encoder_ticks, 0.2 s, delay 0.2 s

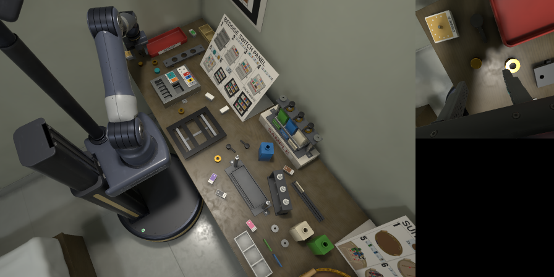R joints -65 55 68 1 54 -21, 290 510 93, 1 5 -100, 100 -7 0, 57. Torso joints 540. Base. Camera 128 -507 1122, 19 37 -91, 86 -51 -3
1305,2677,2822,2062,2659,1807,57,540,0,0,2048

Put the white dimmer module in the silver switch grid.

1232,2790,2623,2064,2728,1904,57,540,0,0,2048
